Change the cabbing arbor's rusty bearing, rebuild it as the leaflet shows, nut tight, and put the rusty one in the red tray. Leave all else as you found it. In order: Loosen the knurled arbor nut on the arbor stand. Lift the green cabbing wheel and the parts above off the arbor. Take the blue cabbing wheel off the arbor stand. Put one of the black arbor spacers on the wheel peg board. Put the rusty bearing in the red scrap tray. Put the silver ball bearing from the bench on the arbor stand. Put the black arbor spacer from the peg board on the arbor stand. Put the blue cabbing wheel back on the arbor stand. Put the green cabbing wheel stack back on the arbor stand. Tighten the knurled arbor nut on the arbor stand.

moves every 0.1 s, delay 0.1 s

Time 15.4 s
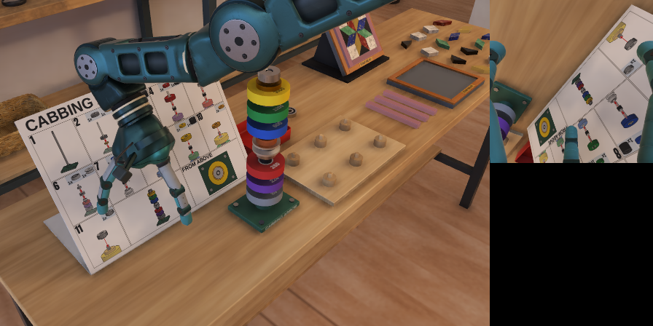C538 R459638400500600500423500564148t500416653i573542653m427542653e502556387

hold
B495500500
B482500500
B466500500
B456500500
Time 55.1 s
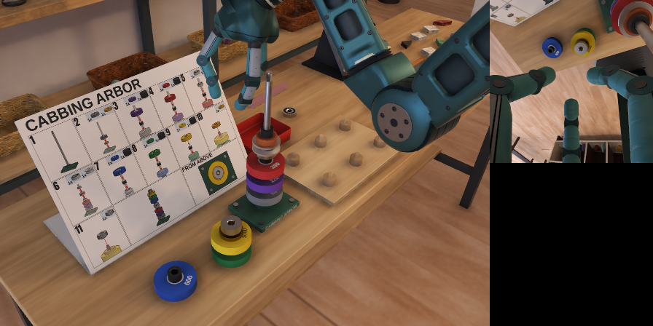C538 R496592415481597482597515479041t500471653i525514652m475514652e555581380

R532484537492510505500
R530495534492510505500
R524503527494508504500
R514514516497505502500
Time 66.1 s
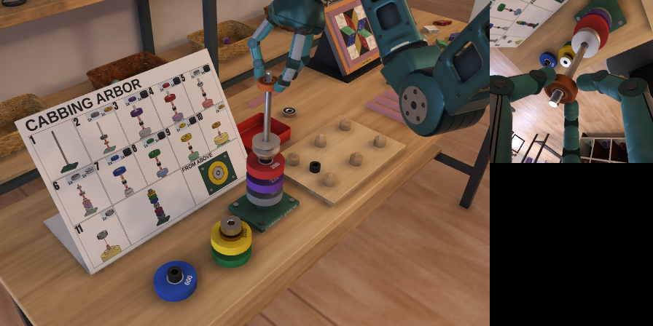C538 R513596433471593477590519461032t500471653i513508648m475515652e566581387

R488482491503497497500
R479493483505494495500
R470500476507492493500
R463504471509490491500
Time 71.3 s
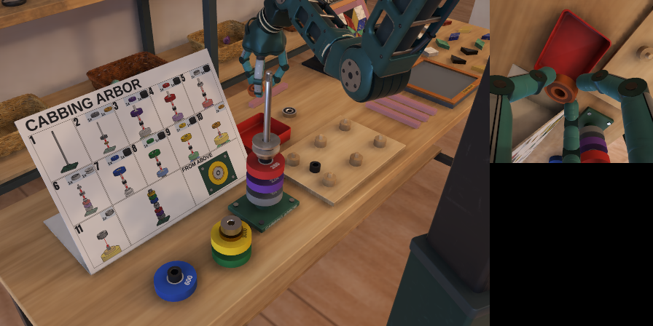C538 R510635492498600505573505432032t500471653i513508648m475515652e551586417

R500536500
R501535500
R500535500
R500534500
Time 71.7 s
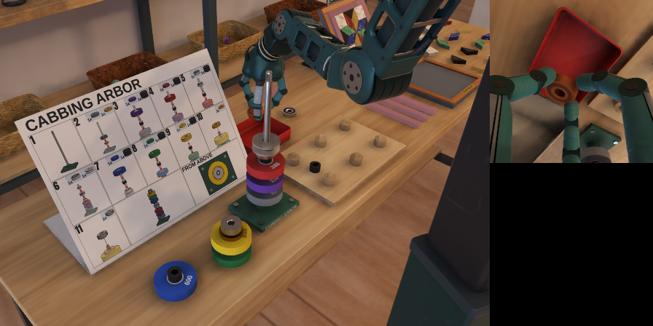C538 R510650492497600506573506432032t500471653i513508648m475515652e551586416

R500533500
R500530500
R500522500
R500514500
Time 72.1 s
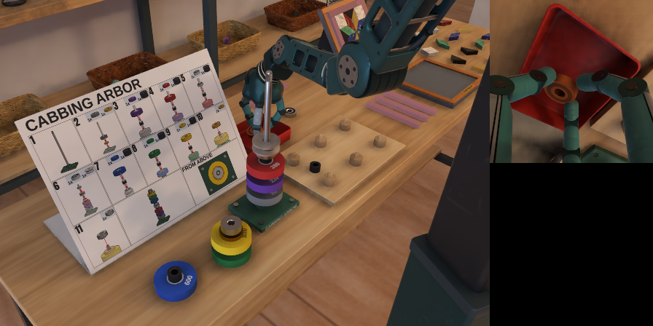C538 R510664492497600506573506432032t500471653i513508648m475515652e550585420

R501506500
hold
hold
hold
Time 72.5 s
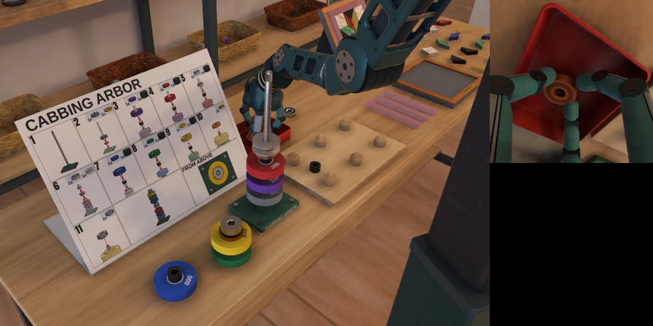C538 R510668492497600506573506432032t500471653i513508648m475515652e549584421

R500501500500499500500t500508497i499499500m509494497
R499501500500498500500t500503499i499500500m503498499
R499500500500497500500t500499500i501500500m499500500
R500499500500497500500t500499500i502501500m499501500
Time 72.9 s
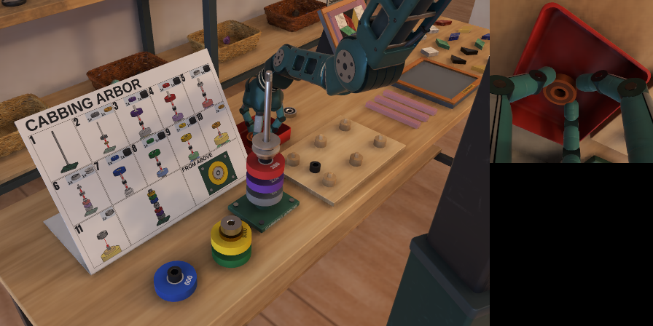C538 R510668492497600506574507433032t500471653i513507648m474515652e549584422

R500496500500500500500t500498500i503502500m499501500
R500490500500504500500t500498500m498501500
R500482500i502501501
R501475501i507504502m499500500
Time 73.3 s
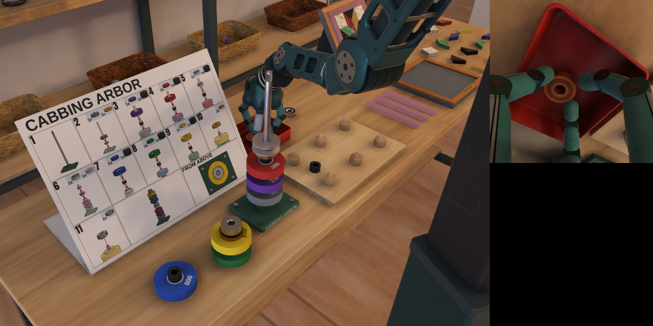C538 R510666492497600506574507433038t500468653i515509648m472516653e549585421

R505470506i509505503m501499500
R510467514499501500500t500501500i509505503
R516467523498503499500
R520467530498503499500i504502502
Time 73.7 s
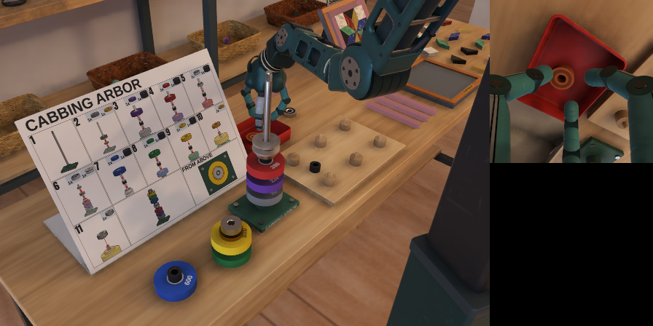C538 R512654494497600506572507431044t500468653i523514651m472516653e551586419

R522467532498503499500
R523467533498503499500
R524469533498504499500
R524473534498504499500
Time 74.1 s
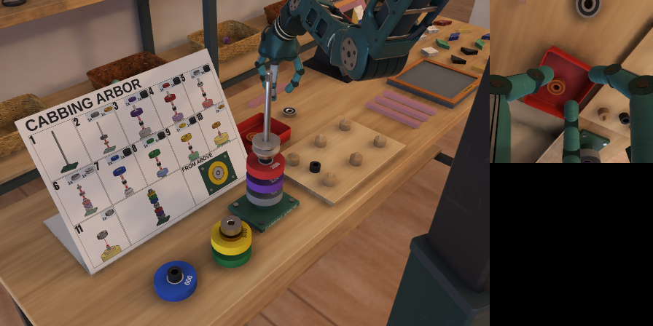C538 R521641507498600504569504428046t500468653i527516653m473516653e552581428

R525479536498504499500
R525485536498503499500
R521492530499503499500
R515496521
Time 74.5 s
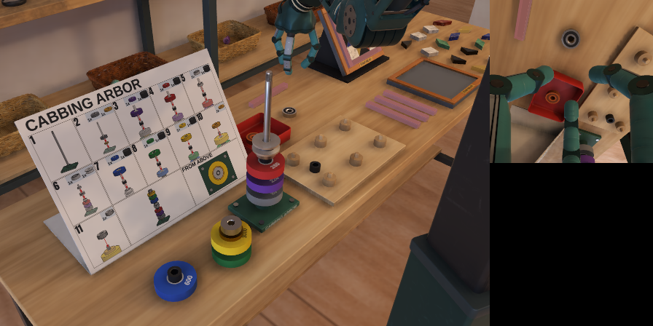C538 R531632521499600501565501424046t500468653i527516653m473516653e554573442

R507499510500501499500
hold
R500500499
hold
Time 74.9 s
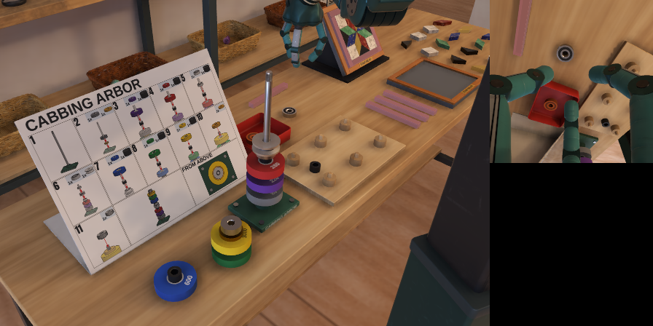C538 R535631526500600500564500423046t500468653i527516653m473516653e556568448

hold
R500504501e500504500
R500511500e500511500
R500519500e500518500
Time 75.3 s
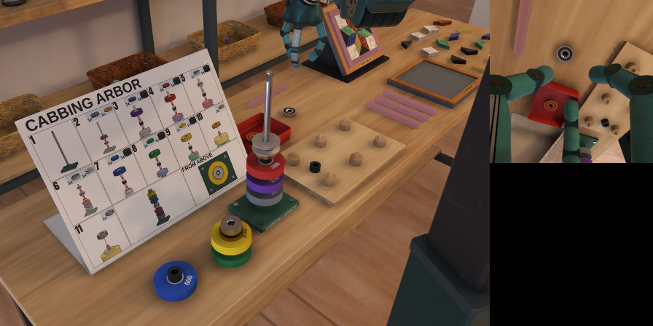C538 R535631526500600500564500423046t500468653i527516653m473516653e556568447

R500525500e500521500
R500527500e500522501
R500525500e500522500
R500522500e500522500
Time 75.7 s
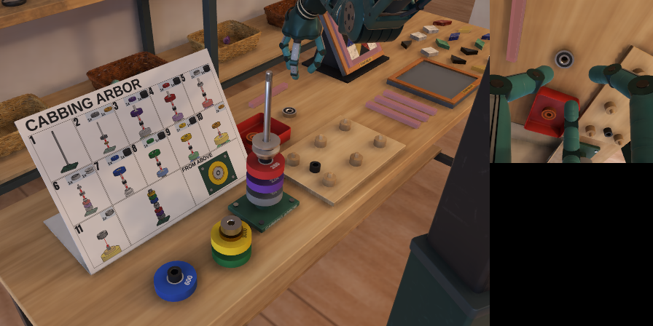C538 R535641526500600500564500423046t500468653i527516653m473516653e556576448

R500521500e500522500
R500521500e500522500
R499521500e500522500
R499522500e500522500
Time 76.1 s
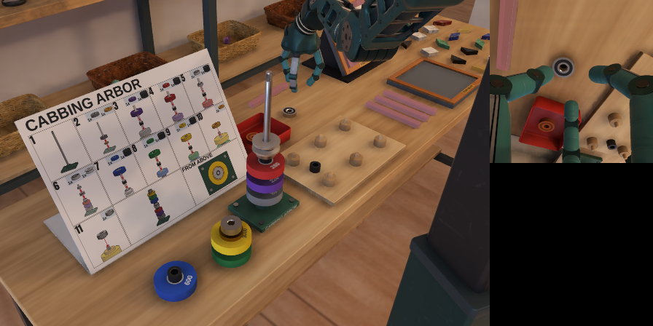C538 R535650526500600500564500423046t500468653i527516653m473516653e556585448

R500521500e500522500
R500516500e500522499
R500508500e500516499
hold
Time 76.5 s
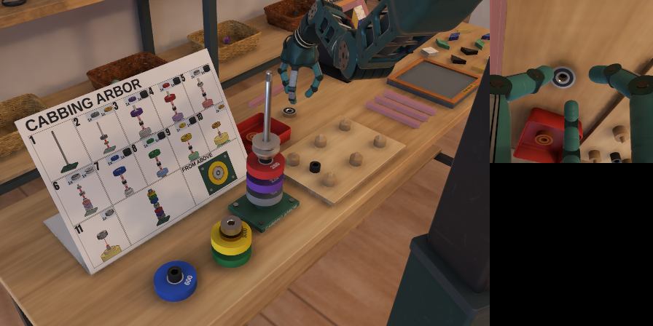C538 R535658526500600500564500423046t500468653i527516653m473516653e556594447

hold
hold
hold
R501508498
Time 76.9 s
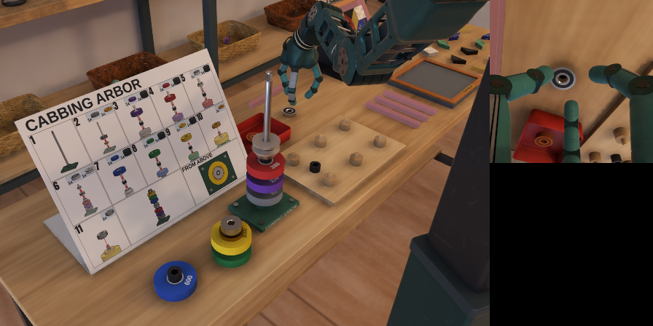C538 R535659526500600500564500423046t500468653i527516653m473516653e555596447

R501516497t500495500i504503500m496502500
R500522496
R499521497
R500517498m498501500
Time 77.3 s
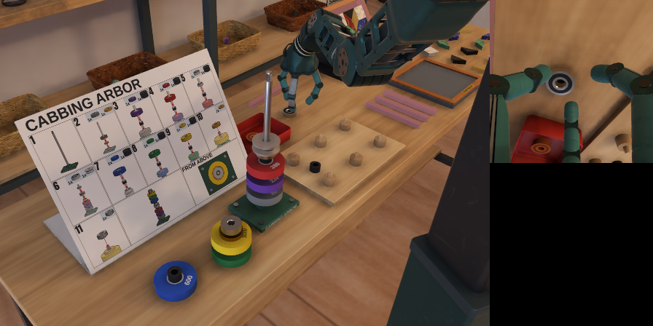C538 R535664525500600500564500423053t500465653i530517653m470517653e556596447

R500512499
R500507500
hold
R500501500
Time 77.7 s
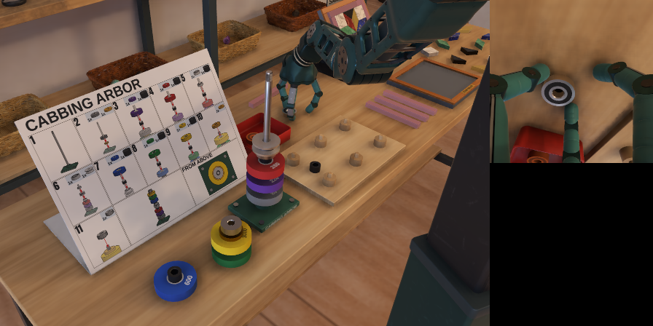C538 R535669525500600500564500423056t500464653i531518653m469518653e555596448

hold
Rt500504500i497498500m502499500
Rt500506500i495497500m504497500
Rt500506500
Rt500506500i495497500m504497500
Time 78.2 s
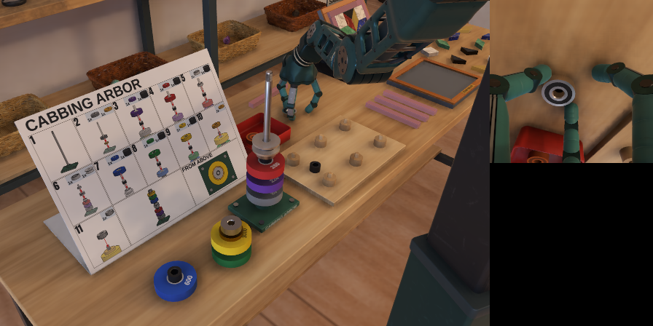C538 R535669525500600500564500423051t500467653i529517653m470517652e555596448

Rt500505500i495497500m504498500
Rt500502500i499499500m501499500
Rt500505498i496498498m506497498
Rt500509496i492495496m511494496
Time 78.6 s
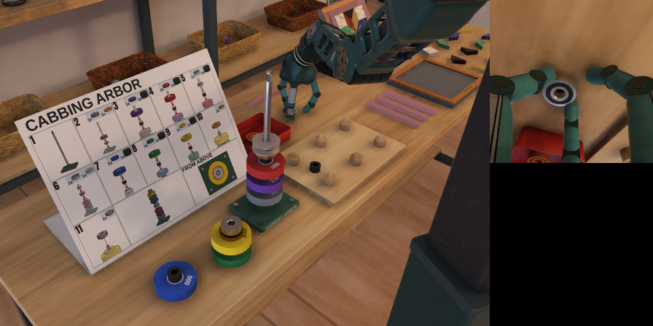C538 R535669525500600500564500423042t500471653i524514653m473516653e555596448

Rt500511496i489494495m513492495
hold
R500499500m514492495
R500492500i498499500
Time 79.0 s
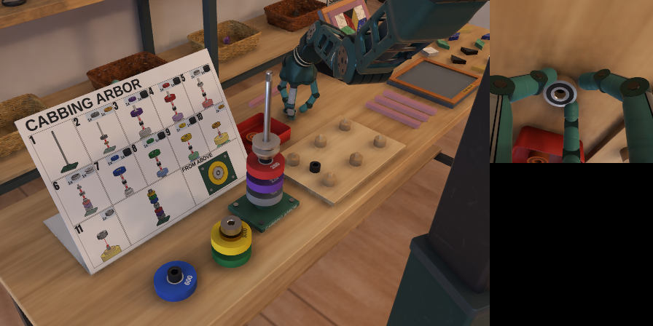C538 R535669525500600500564500423033t500472652i514508648m473515652e555596448

R500483501m513493495
R500471501
R500461500
R500453500
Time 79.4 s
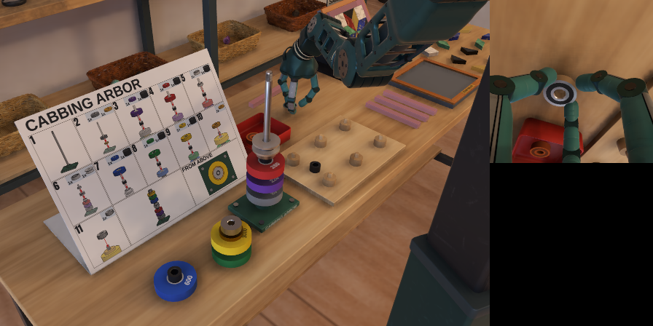C538 R535663525500600500564500423032t500472652i513507648m474515652e556597446

R500450500
R500449500
R500449500
R500451501
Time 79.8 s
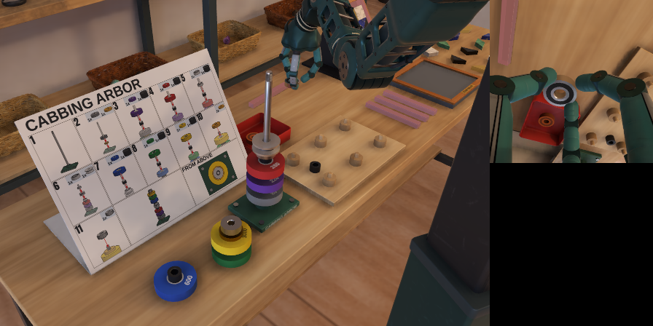C538 R535644525500600501564500423032t500472652i513507648m474515652e556597446

R500454500
R500463500
R500474500
R500487500
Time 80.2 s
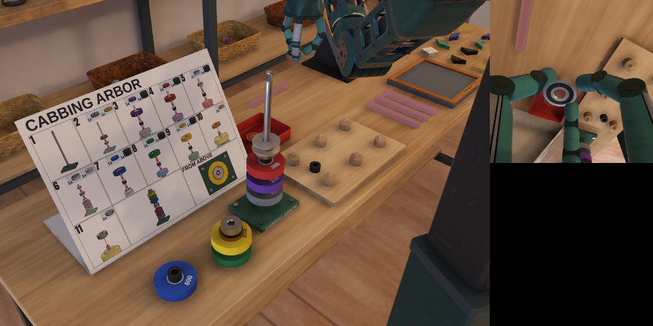C538 R535625525500600501564500423032t500472652i513507648m474515652e555593450

hold
hold
hold
R500498500
R500492500m514493495e500493500
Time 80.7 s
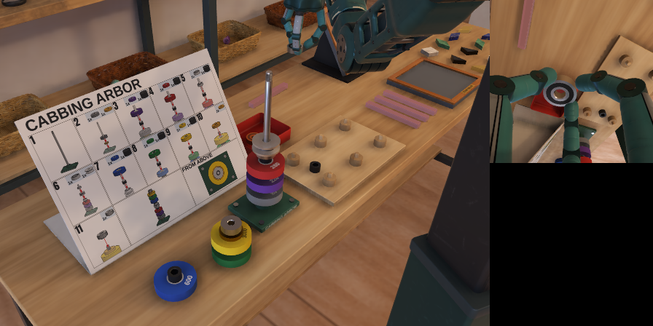C538 R535622525500600500564500423032t500472652i513507648m474515652e555592452

R500485500m514493495e500485500
R500477500m514494495e500478500
R500473499m514494495e500476501
R500472500m514494495e500476501
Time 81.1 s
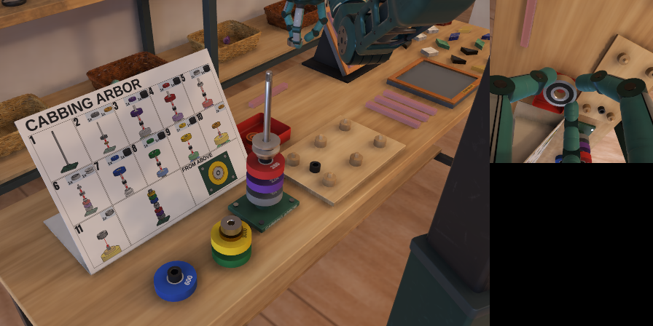C538 R535617525500600500564500423032t500472652i513507648m474515652e555586452

R500476500m514494495e500477501
R500478500m514494495e500478500
R500479500m514494495e500478500
R500479500m514494495e500478500
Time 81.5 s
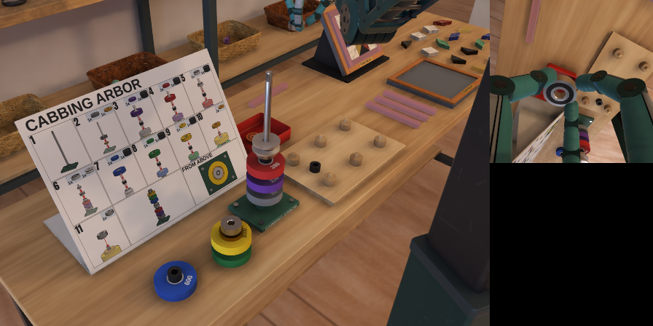C538 R535606525500600500564500423032t500472652i513507648m474515652e555577452

R500478499m514494495e500478500
R500478499m514494495e500478500
R500481500m514494495e501479499
R500487500m514494495e501482498
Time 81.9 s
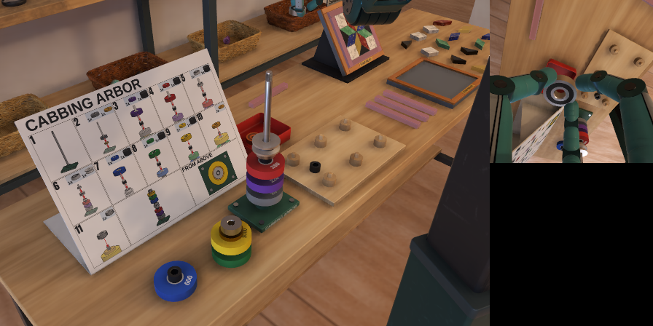C538 R535597525500600500564500423032t500472652i513507648m474515652e555568452

Rm514494495
Rm514494495
Rm514494495
Rm514494495
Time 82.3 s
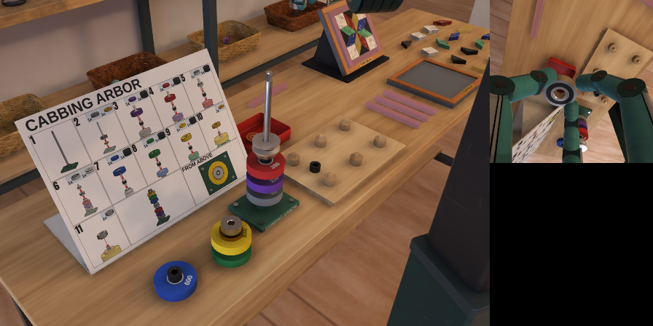C538 R535594525500600500564500423032t500472652i513507648m474515652e555563451

Rm514494495
Rm514494495 B499500501
Rm514494495 B495500509
Rm514494495 B487500522
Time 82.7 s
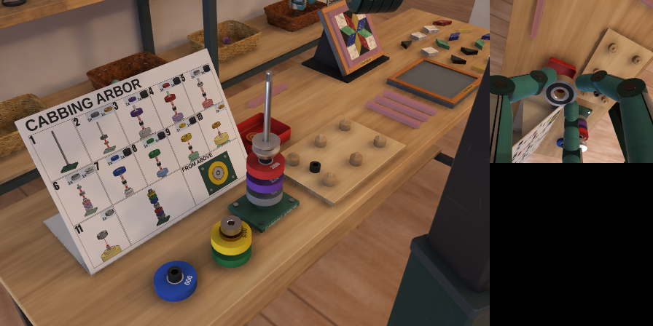C538 R535594525500600500564500423032t500472652i513507648m474515652e555563451

R499498498m514494495 B477499536
R498497496m514494495 B469499546
Rm514494495 B462499553
Rm514494495 B457498562
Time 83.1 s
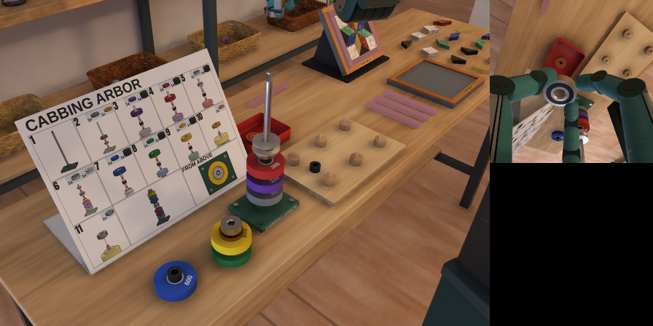C538 R519594510501600500573499432032t500472652i513507648m474515652e549563442

R501499499m514494495 B454498570
Rm514494495 B454498572
Rm514494495 B456498570
Rm515494495 B459498567
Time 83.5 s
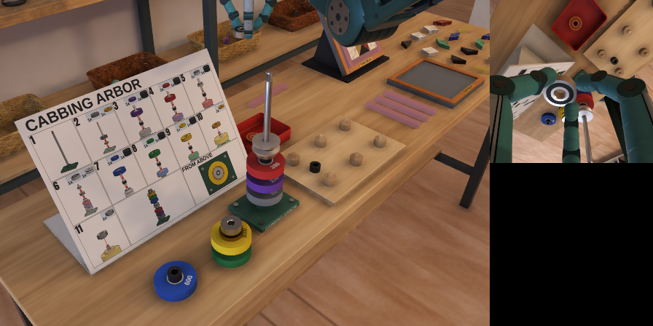C538 R500594479500600500586500448032t500472652i512507648m474515652e543563419

Rm515495495 B464499559
Rm515495495 B470499548
Rm515495495 B478500535
R500501503m515495495 B488500520
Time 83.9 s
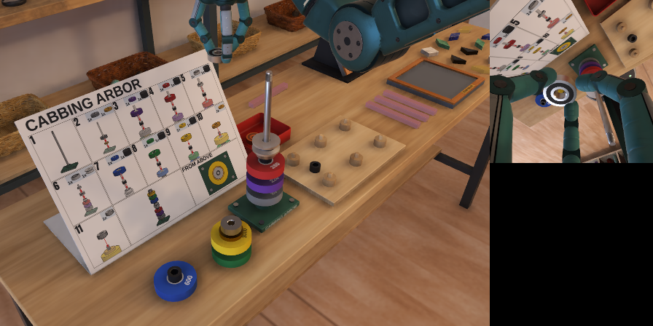C538 R489593452500600501593500463032t500472652i512507648m474515652e542563400

R500501504m515495495
R500502504m515495495
R499501503499500500500m515495495
Rm515495495
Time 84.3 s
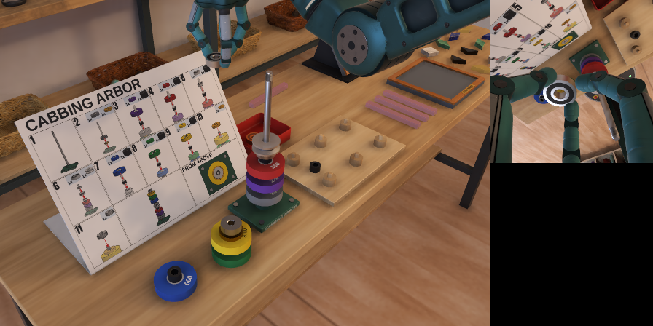C538 R489594451500600500594500465032t500472652i512507648m474515652e542563396

Rm515495495
Rm515495495
Rm515495495
Rm515495495
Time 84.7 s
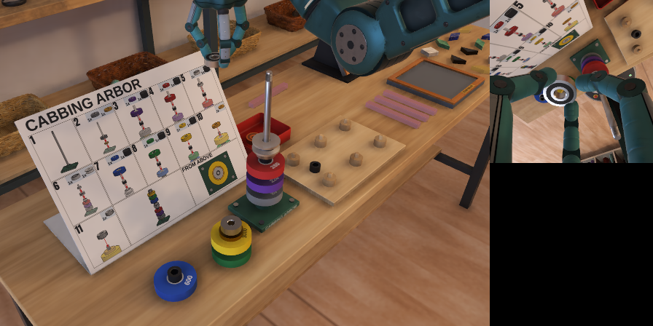C538 R489594450500600500594500465032t500472652i512507648m474515652e542563397

R499501501m515495495
Rm515495495
R501499499m515495495
R507496495m515495495
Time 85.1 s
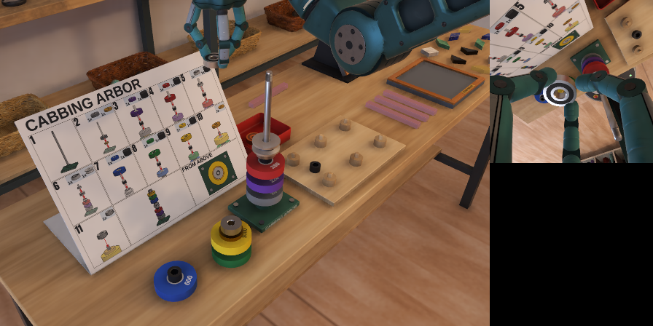C538 R488594450500600500594500465032t500472652i512507648m474515652e542563396

R514492490m515495495
R525488482m515495495
R533485476500501500500m515495495
R539485472m515495495
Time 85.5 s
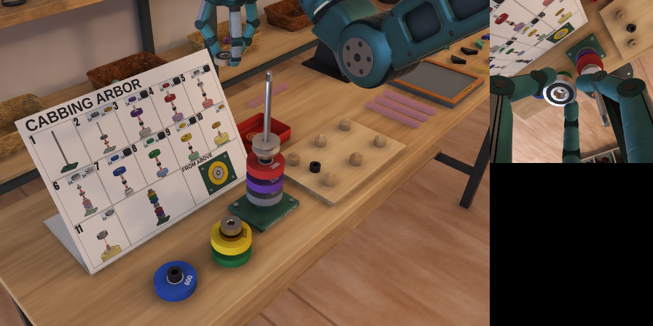C538 R495590445500600500594500465032t500472652i512507648m474515652e545567394

R540487471m515495495
R534492475499501499500m515495495
R524497482m515495495
R513500491m515495495
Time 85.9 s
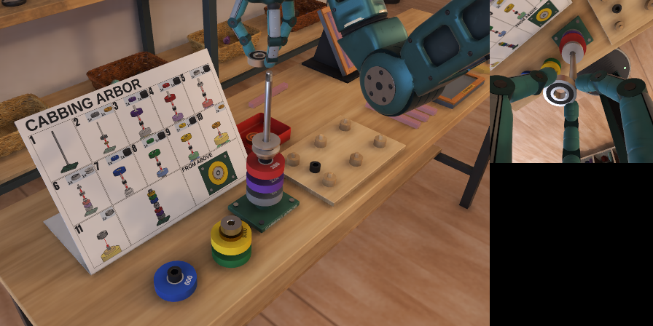C538 R510586434499600501593501464032t500472652i512507648m474515652e552574389

Rm515495495
Rm515495495
Rm515495495
Rm515495495
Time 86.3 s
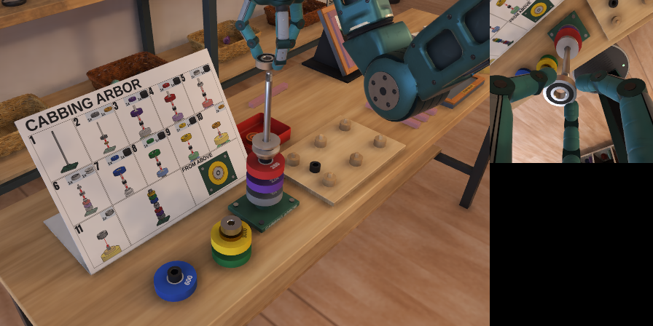C538 R512586433500600500593500463032t500472652i512507648m474515652e554576388

R502504501m515495495
R504510502499500501500m515495495
R504512502m515495495
R502510501m515496495
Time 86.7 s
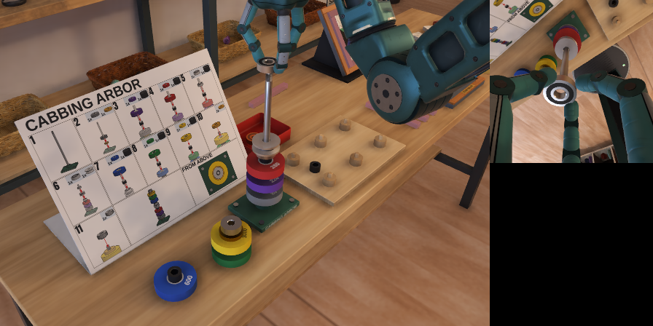C538 R513589433500600499593500464032t500472652i512507648m474515652e554576387

R500510500m515496495
R500512500m515496495
R500516500498500503500m515496495
R501521500496500506500m515496495
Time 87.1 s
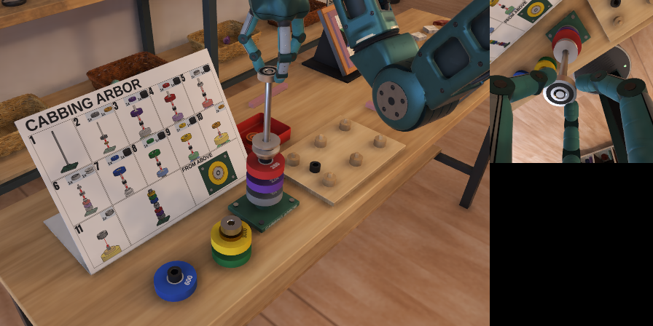C538 R513593433499600499593500464032t500472652i512507648m474515652e556578385

R502527501493500509500m515496495
R502530502490500512500m515496495
R502532502489500514500m515496495
R502532501489500514500m516496495
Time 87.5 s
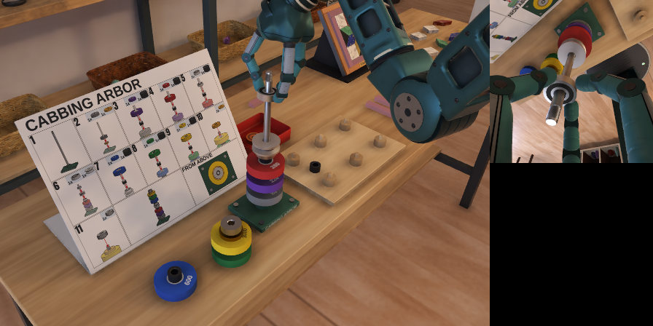C538 R513604433485598488593509463032t500472652i512507648m474515652e562581383

R501534501491500511500m516496495
R501536501493500509500m516496495
R500533500m516496495
R500527500m516496495
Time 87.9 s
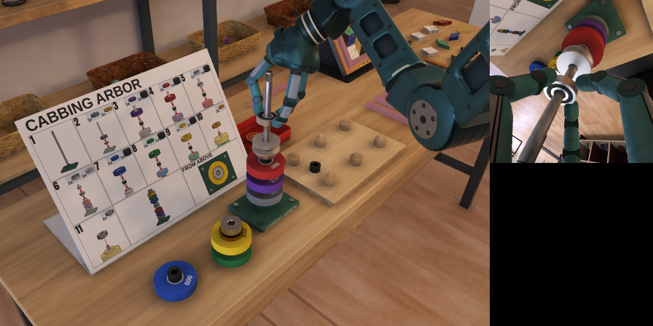C538 R513618433471593476590519462032t500472652i512507648m474515652e568583381

R500519500m516496495
R500512500m516496495
R500506500m516496495
Rm516496495
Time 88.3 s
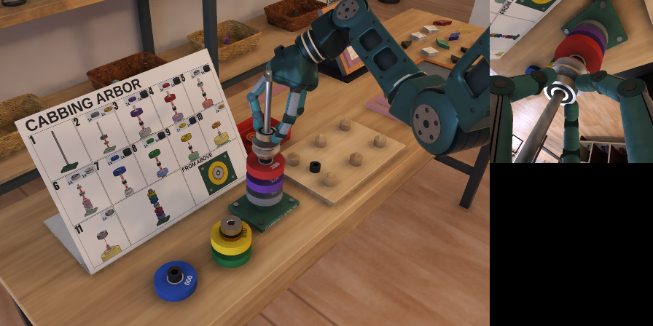C538 R513625433471593476590519462032t500472652i512507648m474515652e569584379

Rm516496495
Rm516496495
R500501500t500508498m513497496
R500502500500499500500t500503499m505499499
R500502500499498500500t500499500m499500500
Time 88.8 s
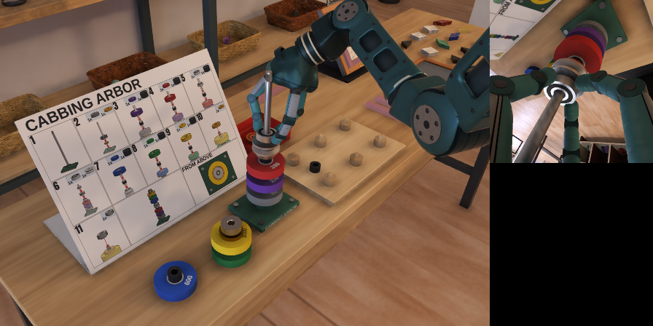C538 R513626433471593476590519462032t500472653i512507648m474515652e569584379

R499503501499497500500i502501501
R499503500500497500500t500499500i503502501m499501500
R499499499500500500500t500498499i504503501m498501499
R500493499500503500500t500495500i510506503m496502500
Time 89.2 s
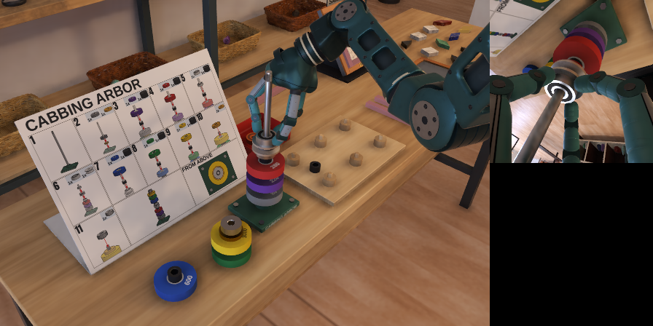C538 R513626434471593475592519465034t500470653i511507647m472516653e568584380

R500488500500503500500t500495500i517510505m496502500
R502484501500503500500t500498500m498501500
R506485505501505498500m501500500
R512490510502507496500m502499500
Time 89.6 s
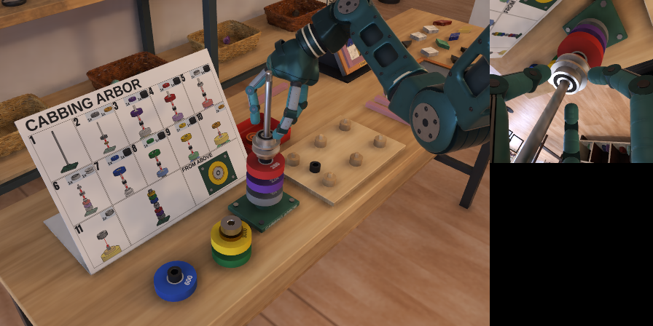C538 R513621434470593477590519460051t500466652i527516651m469518652e569584380

R518497516503510493500
R522503520503513492500
R524514521503514491500
R524526521504514491500
